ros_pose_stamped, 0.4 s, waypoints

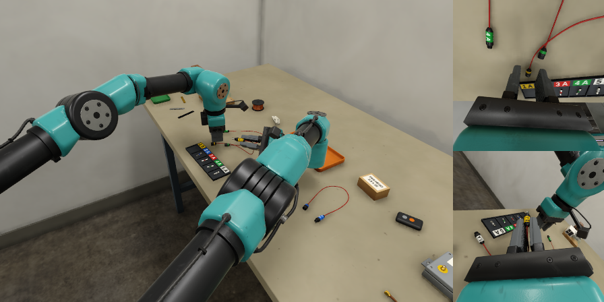R 795 -35 105, -23 97 -1, 69 17 71, 9. L 859 117 44, 9 7 -99, -75 -65 -11, 29. Camera 165 -393 600, 67 45 -59, 54 -84 -4
right_pose: {position: {x: 0.7946, y: -0.0354, z: 0.1051}, orientation: {x: -0.192, y: -0.682, z: -0.616, w: 0.344}}
right_gripper: {position: 0.0090}
left_pose: {position: {x: 0.8589, y: 0.1175, z: 0.0438}, orientation: {x: -0.907, y: 0.417, z: -0.026, w: 0.050}}
left_gripper: {position: 0.0290}

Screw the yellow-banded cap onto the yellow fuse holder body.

right_pose: {position: {x: 0.7946, y: -0.0355, z: 0.1051}, orientation: {x: -0.193, y: -0.682, z: -0.616, w: 0.344}}
right_gripper: {position: 0.0000}
left_pose: {position: {x: 0.8595, y: 0.1169, z: 0.0140}, orientation: {x: -0.907, y: 0.417, z: -0.025, w: 0.050}}
left_gripper: {position: 0.0210}
